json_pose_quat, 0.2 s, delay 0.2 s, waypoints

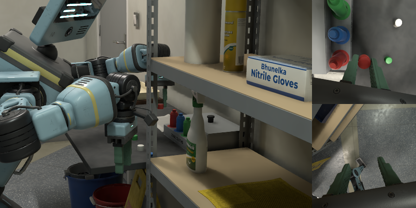R 342 -428 135, 1 -1 -100, -42 -91 0, 55. L 569 217 144, 0 -23 -97, -100 0 0, 24. Base. Camera 197 -1641 576, 18 96 -22, 98 -19 1
{"right": {"position": [0.342, -0.428, 0.135], "rotation": [0.002, 0.976, -0.216, 0.004], "gripper": 0.055}, "left": {"position": [0.569, 0.217, 0.144], "rotation": [0.082, 0.703, -0.702, 0.080], "gripper": 0.024}, "base": [0.000, 0.000, 0.000]}

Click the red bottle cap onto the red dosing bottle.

{"right": {"position": [0.343, -0.428, 0.135]}, "left": {"position": [0.604, 0.234, 0.143], "rotation": [0.083, 0.703, -0.701, 0.082], "gripper": 0.001}}
